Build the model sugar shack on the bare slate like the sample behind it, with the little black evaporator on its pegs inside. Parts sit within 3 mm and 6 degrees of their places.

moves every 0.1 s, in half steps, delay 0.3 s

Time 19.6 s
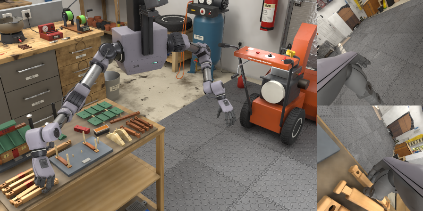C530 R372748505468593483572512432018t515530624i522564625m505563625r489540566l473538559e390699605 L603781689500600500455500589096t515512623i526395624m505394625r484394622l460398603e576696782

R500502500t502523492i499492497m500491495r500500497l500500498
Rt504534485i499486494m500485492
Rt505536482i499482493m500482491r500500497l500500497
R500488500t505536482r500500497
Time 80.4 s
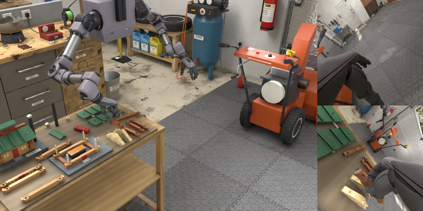C530 R435726609521594472569506573012t514535624i522562626m505561625r488542556l472539551e357683662 L552748794500600500427500569096t515512623i526395624m505394625r484394622l460398603e495663872

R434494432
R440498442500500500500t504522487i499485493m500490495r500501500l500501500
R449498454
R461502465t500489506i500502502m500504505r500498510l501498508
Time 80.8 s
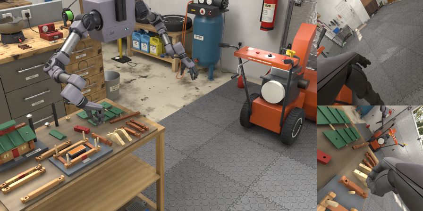C530 R418723590522594474569504573000t515549619i521555624m505551621r488542556l472539551e355673655 L552748794500600500427500569096t515512623i526395624m505394625r484394622l460398603e495663872

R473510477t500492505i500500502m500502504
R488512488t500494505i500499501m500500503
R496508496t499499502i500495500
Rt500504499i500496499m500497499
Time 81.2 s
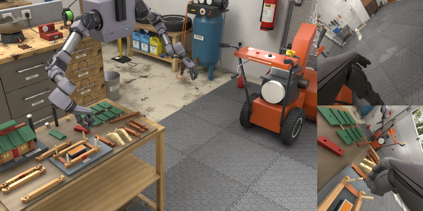C530 R408723582523594474569504573000t515548620i521556624m505551622r488542558l472539552e359670650 L552748794500600500427500569096t515512623i526395624m505394625r484394622l460398603e495663872

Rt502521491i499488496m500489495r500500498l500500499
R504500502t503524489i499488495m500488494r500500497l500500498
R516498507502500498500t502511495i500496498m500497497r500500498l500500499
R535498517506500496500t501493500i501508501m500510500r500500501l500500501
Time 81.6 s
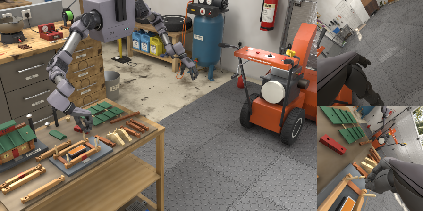C530 R407725580522594473569504573000t515542625i521554626m505552625r489540566l473538559e361670650 L553748794500600500427500569096t515512623i526395624m505394625r484394622l460398603e495663872

R561502528512500494500t500482501i501513501m500518501r500500503l500500502
R581510537516498489500i501513500m500515501
R591520541522498485500i501507500
R589526539523500483500
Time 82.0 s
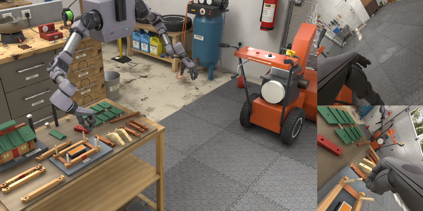C530 R412724583524594476569501573000t515543623i521556625m505554624r489540564l473537558e362671650 L552748794500600500427500569096t515512623i526395624m505394625r484394622l460398603e495663872

R579530536518500487500t500499500
R561532528510500492500
R541532521
R524526513
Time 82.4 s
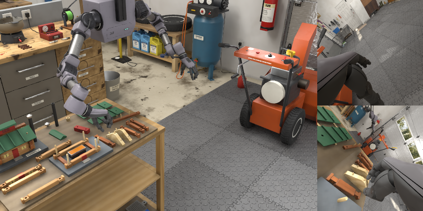C530 R431729591534594491567483572024t515528624i522566626m505566625r489540566l473538559e373678651 L553748794500600500427500569096t515512623i526395624m505394625r484394622l460398603e495663872

R508516506
hold
hold
hold
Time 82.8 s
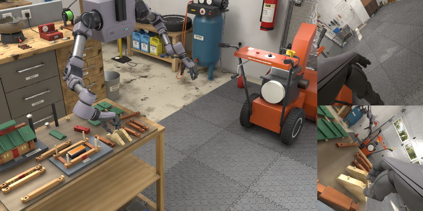C530 R439735596536593493567479571024t515527624i522566626m505566625r489540566l473538559e380682653 L553748794500600500427500569096t515512623i526395624m505394625r484394622l460398603e495663872

R502514500
R502528502
R502536502
R500534500
R500528500
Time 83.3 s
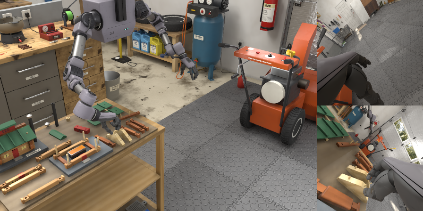C530 R439735596536593493567479572024t515527624i522566626m505566625r489540566l473538559e380682653 L553748794500600500427500569096t515512623i526395624m505394625r484394622l460398603e495663872

R500520500
R498512500
hold
R500500500
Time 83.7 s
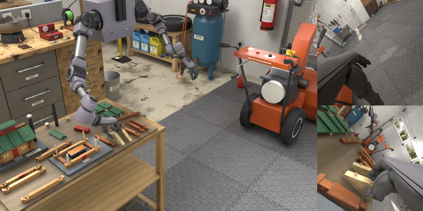C530 R439743596536593493567479571024t515527624i522566626m505566625r489540566l473538559e384683653 L553748794500600500427500569096t515512623i526395624m505394625r484394622l460398603e495663872

Rt500502500i500497499m500499500
Rt500505500i499493499m500495500
Rt500505500i499494500
Rt500505500m500495500
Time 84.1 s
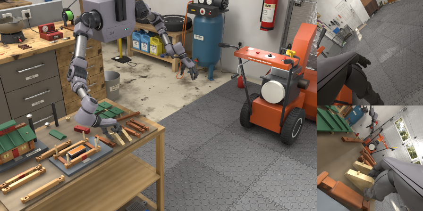C530 R439745596536593493567479571024t515527624i522566626m505566625r489540566l473538559e385683653 L553748794500600500427500569096t515512623i526395624m505394625r484394622l460398603e495663872

Rt500501500i500500499m500499500
Rt502515495i499493497m500494497r500500498l500500499
Rt503528489i499487495m500488494r500500497l500500497
R500490500t505538481i498481493m500482491
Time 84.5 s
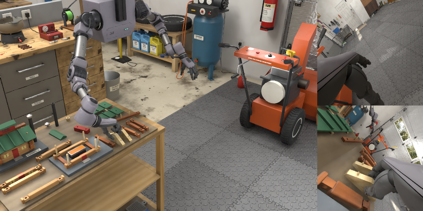C530 R439745596536593493567479571016t515531625i522561626m505562626r489540566l473538559e385683653 L553748794500600500427500569096t515512623i526395624m505394625r484394622l460398603e495663872

R496478502i498480492r500500497
R484476512t505537481i498479491m500482491r500500497l500500498
R471480525498500502500l500500498
R457482545496500504500r500500497l500500498
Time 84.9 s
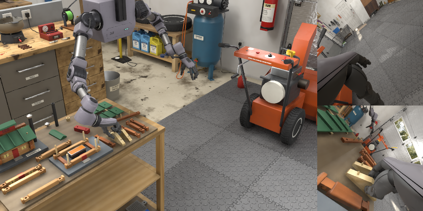C530 R439743596536593493567479571012t514534624i522560625m505561625r489540564l473538557e385683653 L553748794500600500427500569096t515512623i526395624m505394625r484394622l460398603e495663872

R448486560492500506500t506536481l500500498
R446492566490498508500
R452500562490498508500r500501497l500501498
R462506553492500508500
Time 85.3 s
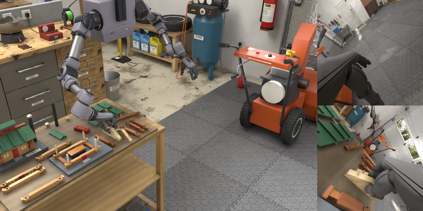C530 R432739603534594491567483572012t514534624i522560625m505561625r489540560l473538555e371685657 L553748794500600500427500569096t515512623i526395624m505394625r484394622l460398603e495663872

R471510543494500508500
R483516529494500504500r500501499l500501499
R489518516496500502500
R494514506
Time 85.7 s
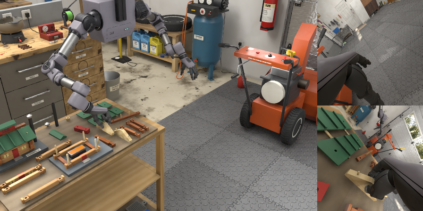C530 R422739615527595484568493573012t514534624i522560625m505561625r488541557l473538553e348679664 L552748794500600500427500569096t515512623i526395624m505394625r484394622l460398603e495663872

R498508502r500501499l500501499
hold
hold
hold
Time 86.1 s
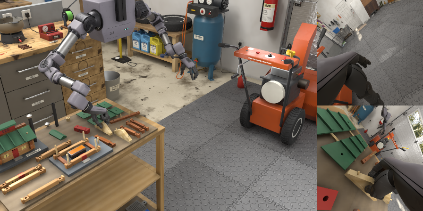C530 R420742618526595482568496573012t514534624i522560625m505561625r488542556l472539552e343677666 L553748794500600500427500569096t515512623i526395624m505394625r484394622l460398603e495663872

R500500498502500500500
R500502498504500498500
R500502498506500496500
R500502498506500496500
R500504498506500496500
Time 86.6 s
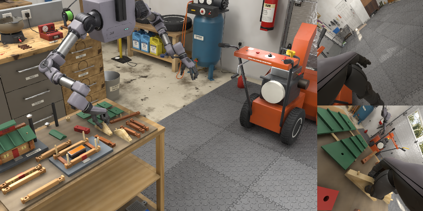C530 R420743618526595482568495573012t514534624i522560625m505561625r488543556l472540551e344678666 L553748794500600500427500569096t515512623i526395624m505394625r484394622l460398603e495663872

R498504498506500496500
R498504500506500496500
R498502500504498496500
R500506500504498496500t507536482
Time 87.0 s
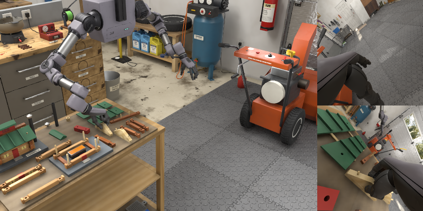C530 R420743618529595486568490573012t514534624i522560625m505561625r488543556l472540551e345679666 L553748794500600500427500569096t515512623i526395624m505394625r484394622l460398603e495663872

R500508498
R500506500
hold
hold
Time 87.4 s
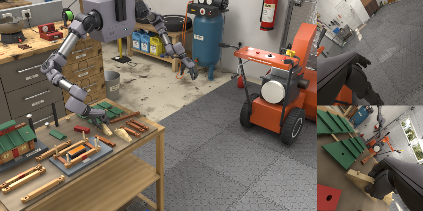C530 R420744618532594490567485573012t514534624i522560625m505561625r488543556l472540551e347679666 L552748794500600500427500569096t515512623i526395624m505394625r484394622l460398603e495663872

hold
R500504500t503519493i499489496m500490496
Rt500501500i500499500m500499500
Rt500499500i500501500m500501500
hold
Rt500500499i500501500m500501500
hold
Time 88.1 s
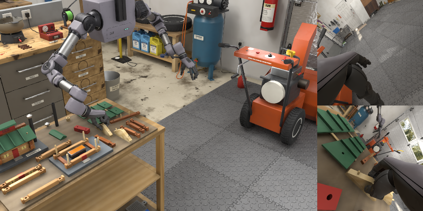C530 R420745618532594490567485573013t515533624i522561625m505561625r488543556l472540551e347680666 L552748794500600500427500569096t515512623i526395624m505394625r484394622l460398603e495663872

Rt500496500i500505500m500505500r500500501
Rt501493501i501506500m500507500r500498505l500499504
Rm500505500r500499505
Rt500497500i500501500m500501500r500499505l500499504
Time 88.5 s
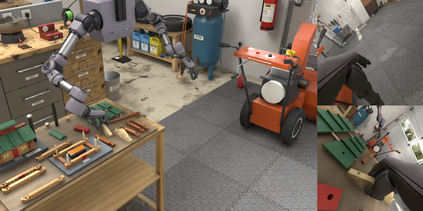C530 R420745618532594490567485573017t514531624i522563625m505564625r488543556l472540551e347680666 L553748794500600500427500569096t515512623i526395624m505394625r484394622l460398603e495663872

R500490500m500498500r500499505l500499504
R500472500t500501500r500499505l500499504
R500460498r500499504l500499504
R502456498498500502500
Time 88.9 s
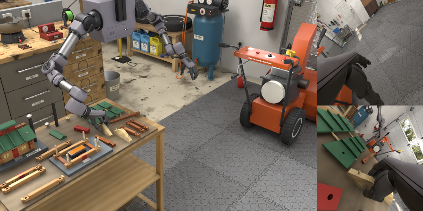C530 R420745618532594490567485573028t515525624i522568625m505569625r488542561l473539555e347680666 L553748794500600500427500569096t515512623i526395624m505394625r484394622l460398603e495663872

R510458488492498504500
R519458471484496509500
R524464447478494511500t500497500i500504500m500504500
R524476427472494513500t500493500i501507500m500507500
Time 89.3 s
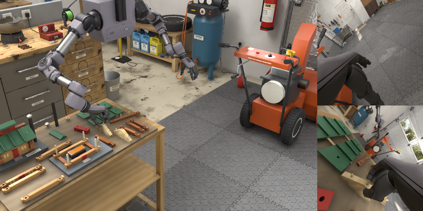C530 R420737617531595489567487573026t515526624i522567625m505567625r489540566l473538559e344675664 L552748794500600500427500569096t515512623i526395624m505394625r484394622l460398603e495663872

R517490415470494515500t500490500i501510500m500510500
R511504416468494515500t500489500i501511500m500511500
R506514426470494515500t500489500i501511500m500511500
R502520442474494513500
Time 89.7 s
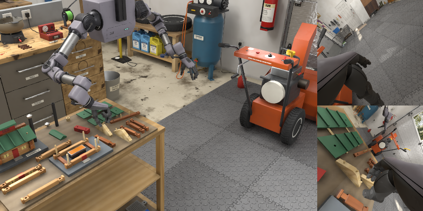C530 R425730604524594474564505577035t515522625i523572625m505572625r489540566l473538560e350677661 L552748794500600500427500569096t515512623i526395624m505394625r484394622l460398603e495663872

R503522456476496511500
R503522472480496509500i500501500
R503522484484496507500
R504522492488498504500
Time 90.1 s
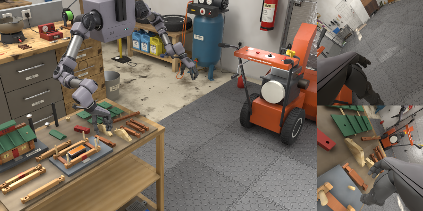C530 R426733589517589457559526576059t515510625i524584625m505584625r489540566l473538560e365684658 L553748794500600500427500569096t515512623i526395624m505394625r484394622l460398603e495663872

R502518498492498504500
R500512500496500502500
hold
R500502500
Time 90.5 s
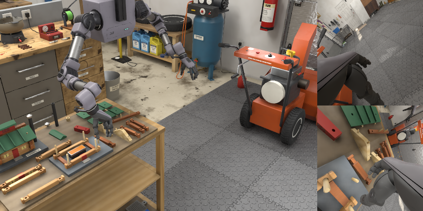C530 R426737586514585449556536575060t515509624i524584625m505584625r489540566l473538560e370687660 L553748794500600500427500569096t515512623i526395624m505394625r484394622l460398603e495663872

hold
hold
R502508500
R502514500
R502516500
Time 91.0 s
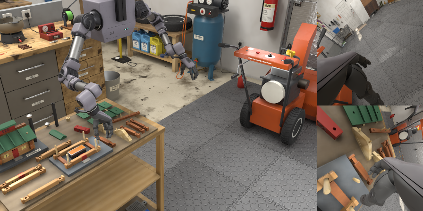C530 R426738585513584448556537574060t515509624i524584625m505584625r489540566l473538560e370688661 L553748794500600500427500569096t515512623i526395624m505394625r484394622l460398603e495663872

R500514500
R498510500
R498510500
R500510502
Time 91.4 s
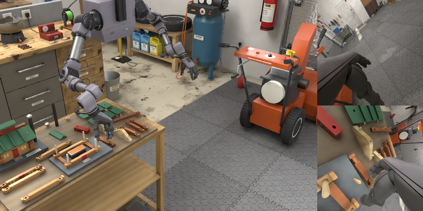C530 R427741586513584448556537574060t515509624i524584625m505584625r489540566l473538560e371689661 L553748794500600500427500569096t515512623i526395624m505394625r484394622l460398603e495663872

R502510506i500502500
R504510508
R504510508i500505500
R504510510i501507501
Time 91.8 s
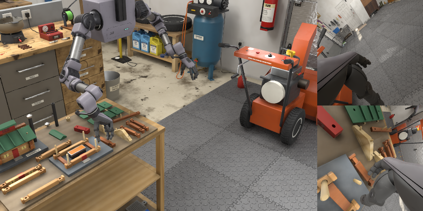C530 R427741586514584448556536574059t515509624i524583625m505584625r489540566l473538560e372689662 L553748794500600500427500569096t515512623i526395624m505394625r484394622l460398603e495663872

R506510510i501509501
R506510512i501511501
R508512512i501513501
R508514512i501515500
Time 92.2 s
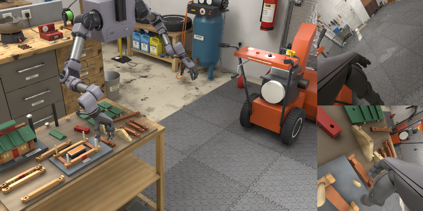C530 R428742587514584448556537574057t515509624i523578625m505584625r489540566l473538560e372690663 L552748793500600500427500569096t515512623i526395624m505394625r484394622l460398603e495663872

R506516514i502517500
R506518512i502518500
R506510508i500503500
R508496508i499493500
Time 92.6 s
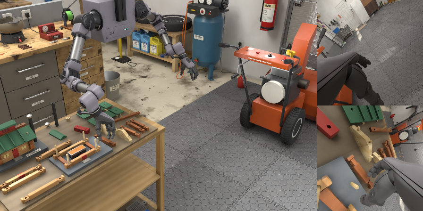C530 R429742588514584448556537574056t515509625i523576625m505584625r489540566l473538560e372691663 L552748793500600500427500569096t515512623i526395624m505394625r484394622l460398603e495663872

R508492510i499491500
R506488510
R502480506
R498472498
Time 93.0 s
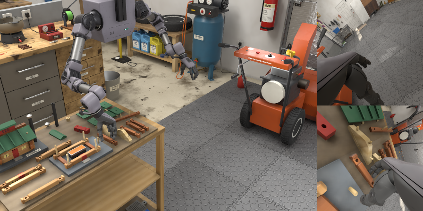C530 R430744590513584448556537574063t515509624i524591625m505584625r489540566l473538560e373692665 L553748794500600500427500569096t515512623i526395624m505394625r484394622l460398603e495663872

R494468492
R494476490
R496486494
hold
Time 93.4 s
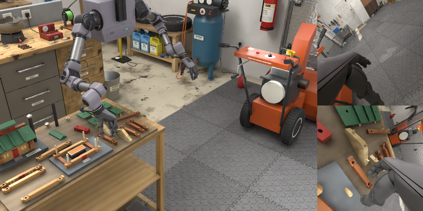C530 R431740592513584448556537574060t515509624i524585625m505584625r489540566l473538560e371692665 L553748794500600500427500569096t515512623i526395624m505394625r484394622l460398603e495663872

R500498500
hold
hold
hold
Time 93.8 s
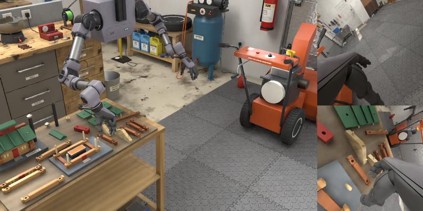C530 R430737590513584448556537574060t515509624i524585625m505584625r489540566l473538560e370690663 L553748794500600500427500569096t515512623i526395624m505394625r484394622l460398603e495663872

R500498500 L500506500e500506500
Re494510496 L500516500e500516500
Re492516492 L500524500e500524500
Re492520492 L500530500e502528500
R500500500e492520490 L500530500e502530500
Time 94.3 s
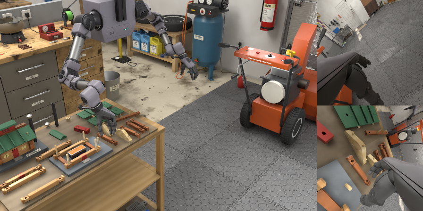C530 R430736590513584448556537574060t515509624i524585625m505584625r489540566l473538560e370690663 L553748794500600500427500569096t515512623i526395624m505394625r484394622l460398603e495663872

R500502500e492518492 L500528500e502528500
Re496512494 L500518500e500520500
L500508500e500508500
hold
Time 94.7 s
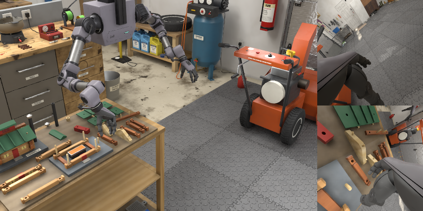C530 R430736590513584448556537574060t515509624i524585625m505584625r489540566l473538560e368694661 L553754794500600500427500569096t515512623i526395624m505394625r484394622l460398603e495669872

hold
hold
R500500502504500500500t500503500i500496500m500497500
R500500506508502498500t500506500i499493500m500493500
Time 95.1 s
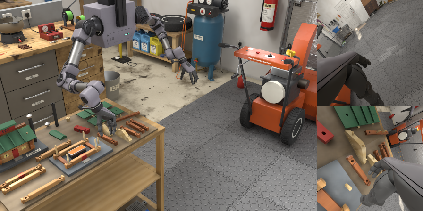C530 R430736590513584448556537574060t515509624i524585625m505584625r489540566l473538560e367695661 L553757794500600500427500569096t515512623i526395624m505394625r484394622l460398603e495672872

R502504514516504495500t500509500i499490500m500490500
R503508518522504493500t500511500i499489500m500489500
R503510516524504491500t500511500i499489500m500489500
R502512512524504489500t500510500i499490500m500490500
R502516506520504491500t500505500i500496500m500495500
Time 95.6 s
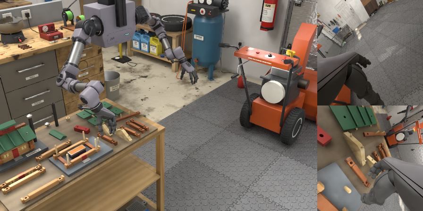C530 R430736591514586451557534575052t515513625i523580625m505580625r489540566l473538560e367695660 L553757794500600500427500569096t515512623i526395624m505394625r484394622l460398603e495672872

R500518502512502496500t500504500i500497500m500497500
R500514500506500498500
Rt501509498i500495499m500495499r500500499l500500498
R500502500t500501500i500501500m500499500r500500501l500499500
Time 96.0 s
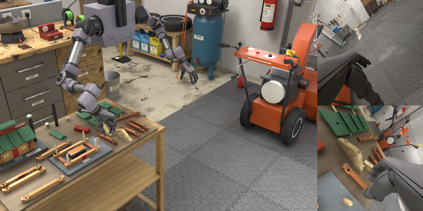C530 R431739595518592466561517577027t515525625i522567625m505567625r489540566l473538560e368693658 L553757794500600500427500569096t515512623i526395624m505394625r484394622l460398603e495672872

Rt500501500i500500501l500500501
Rt499497501i500501501r500500501l500500501
hold
R498502500t500499500
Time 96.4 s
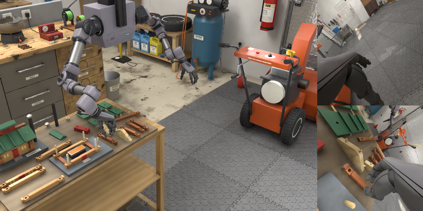C530 R431741595520593470562512578017t516531624i522564625m505563625r489540565l473538559e369694658 L552757794500600500427500569096t515512623i526395624m505394625r484394622l460398603e495672872

R498510500
R500520500
R502524502
R500522502
R500522500
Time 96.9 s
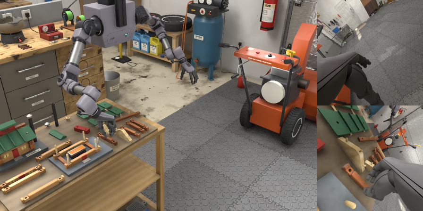C530 R431742595520593469562513578021t515529624i522565626m505565625r489540566l473538560e369694658 L552757794500600500427500569096t515512623i526395624m505394625r484394622l460398603e495672872

R500518500
R500510500
hold
hold
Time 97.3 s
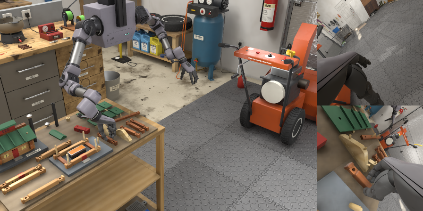C530 R431747596520593469562513578021t515528624i522565626m505565625r489540566l473538560e371696659 L552757794500600500427500569096t515512623i526395624m505394625r484394622l460398603e495672872

Rt500502500i500497500m500498500
Rt500505500i499494500m500495500
Rt500505500
Rt500505500i500498499m500495500
Rt501512496i499493497m500496498r500500498l500500499
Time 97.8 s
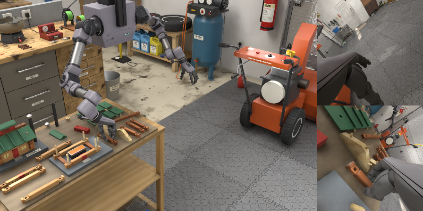C530 R431748596520593469562512578020t515529624i522564626m505564625r489540566l473538560e371696660 L553757794500600500427500569096t515512623i526395624m505394625r484394622l460398603e495672872

Rt503523491i499488495m500491495r500500497l500500497
R500498500t503524491i499487496m500491495
R498484496t503526489i499485495m500489494r500500497
R496466490m500488494r500500497l500500498
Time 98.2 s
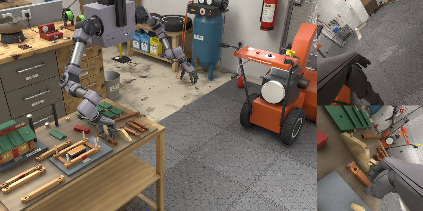C530 R431749596520593469562513578014t515532625i522561625m505561625r489540566l473538559e371696660 L553757794500600500427500569096t515512623i526395624m505394625r484394622l460398603e495672872

R487446478502502498500t503526489i499484494l500500498
R477434467504504496500r500500497l500500498
R467426457506506496500l500500498
R460426451506508496500
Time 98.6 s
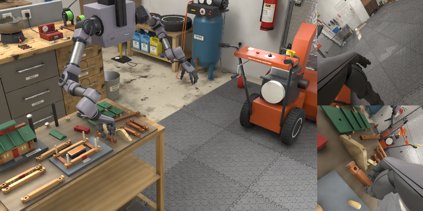C530 R430744594520593470562512578012t515533624i522561626m505561625r489540562l473538556e370695659 L553757794500600500427500569096t515512623i526395624m505394625r484394622l460398603e495672872

R454436447506508496500r500501497l500501498
R450450450506506496500
R455470457504504496500
R461488463r500501499l500501498
